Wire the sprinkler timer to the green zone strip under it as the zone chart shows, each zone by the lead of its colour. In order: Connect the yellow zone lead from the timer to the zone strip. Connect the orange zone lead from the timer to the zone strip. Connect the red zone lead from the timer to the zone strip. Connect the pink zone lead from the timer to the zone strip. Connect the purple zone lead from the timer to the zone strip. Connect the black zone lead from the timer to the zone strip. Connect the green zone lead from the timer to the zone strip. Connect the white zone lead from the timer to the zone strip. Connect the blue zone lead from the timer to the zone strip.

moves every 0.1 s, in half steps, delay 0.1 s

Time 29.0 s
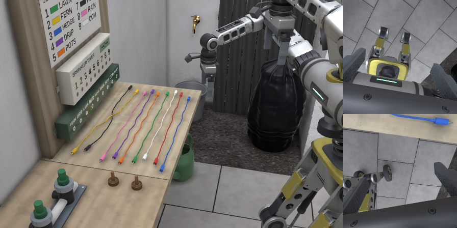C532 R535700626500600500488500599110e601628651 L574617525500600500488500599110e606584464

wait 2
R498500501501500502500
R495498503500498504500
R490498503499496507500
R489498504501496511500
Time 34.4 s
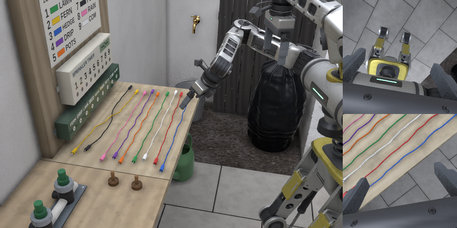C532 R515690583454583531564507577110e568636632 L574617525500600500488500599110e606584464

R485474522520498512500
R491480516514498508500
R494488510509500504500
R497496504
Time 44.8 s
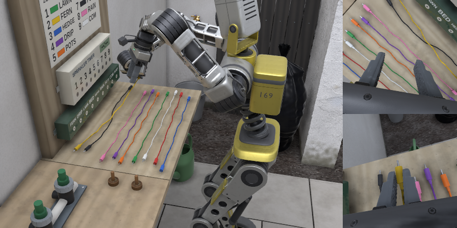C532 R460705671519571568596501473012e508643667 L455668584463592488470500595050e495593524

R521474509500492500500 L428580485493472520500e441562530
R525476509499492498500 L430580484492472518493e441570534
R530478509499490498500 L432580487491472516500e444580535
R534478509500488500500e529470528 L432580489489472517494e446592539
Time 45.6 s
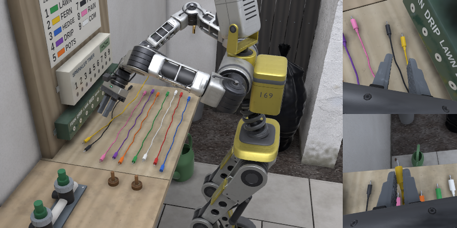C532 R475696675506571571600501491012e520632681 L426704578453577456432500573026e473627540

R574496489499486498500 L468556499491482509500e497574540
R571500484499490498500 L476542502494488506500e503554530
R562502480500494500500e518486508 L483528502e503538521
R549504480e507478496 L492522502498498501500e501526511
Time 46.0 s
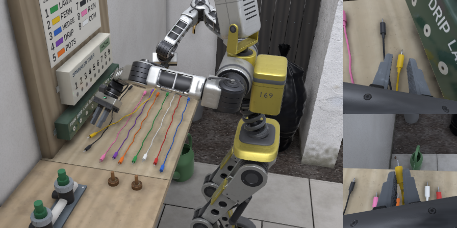C532 R491695672499571570600500501012e530630688 L419716578455571446424500564026e472644548

R527504487e502484495 L496510502e500514504
R509502495499500498500 L498504501
hold
hold
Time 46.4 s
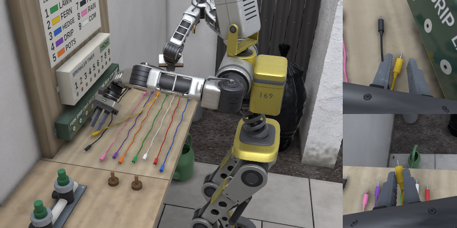C532 R496696670499571570600500502012e531627687 L418718578455571446423500564026e472648550

L501516502500512500495
L500534504500522500500e494510485
L500536504502516499500e493522488
L499526503e496524493
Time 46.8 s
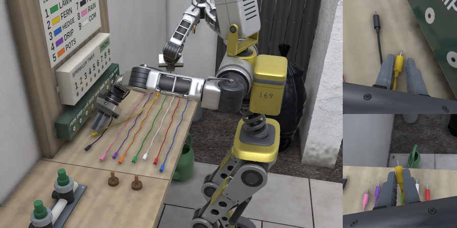C532 R496696670498571570600500502012e531627687 L418723579450571450430500571021e471649548

L500514500e499518498
hold
L500500500
L500500500500500500479
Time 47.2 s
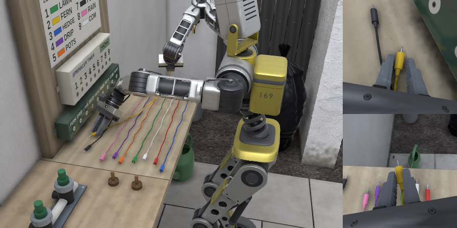C532 R496696670499571570600500502012e531627687 L418725579449571451430500572021e471652547

hold
hold
hold
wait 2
R489492472500486504500 L509486500501502502500
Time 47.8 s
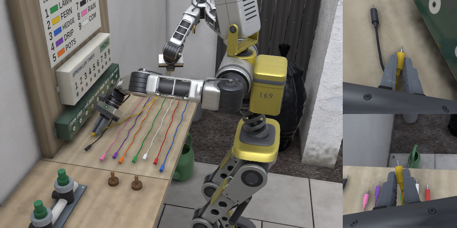C532 R496696670499571570600500502012e531627687 L418725579449571451430500572012e471652547

R476484443500474509500 L519472501501506502500
R470480428500468512500 L523464496501508502500
R467480427499466510500 L524462494504508503500
R467480427497466511500 L526460493504510503500
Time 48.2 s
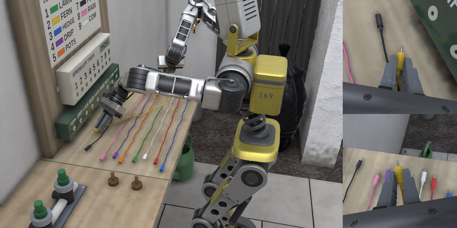C532 R491692658480571568598507521012e526625683 L422719579446571454434498575012e470647544

R466478425497466511500 L527460487504512503500
R463478424497466511500 L527462483505514504500
R462476423494466510500 L525464479505516504500
R461476424494464510500e485480469 L525464475507518505500
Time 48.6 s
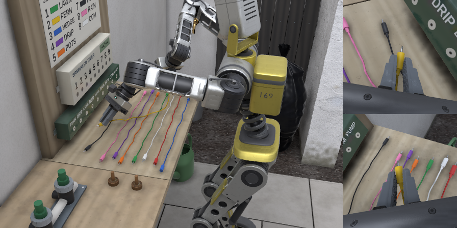C532 R483687641458569559588515545012e521621675 L428711576440570463442493581012e469638535

R459476425494464510500 L528464471507522505500
R455474422493466508500 L527464467509524504500
R455474422491466509500 L526466463510526506500
R452474421491466509500 L525470459512530505500
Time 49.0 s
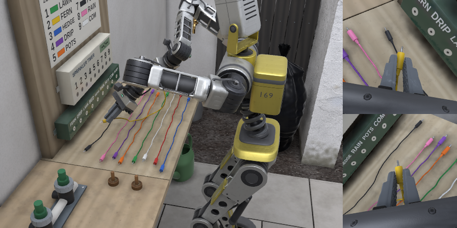C532 R473682624440569542572523566012e517618668 L434702569432570479457485589012e471629521

R448474421491466509500 L526476456512532505500
R444476423492468507500 L523482455514532504500e536514378
R444478426491468505500 L518486458514532501500e544544369
R440480428491470505500 L512492459514532501500e557558371
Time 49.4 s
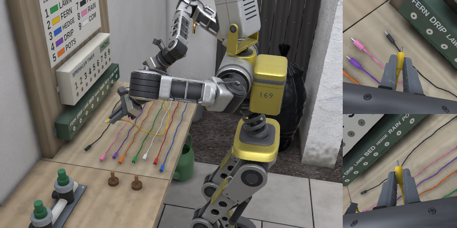C532 R462677607429567521552531579012e515618664 L439697560427568503481475595012e477627497

R437484430491472505500 L505498463515532503500e568560383
R430492431491474505500 L493506470514532501500e572558399
R423496435491476505500 L479512478513532500500e564552426
R415504444493478504500 L455520493513530500500e535538465
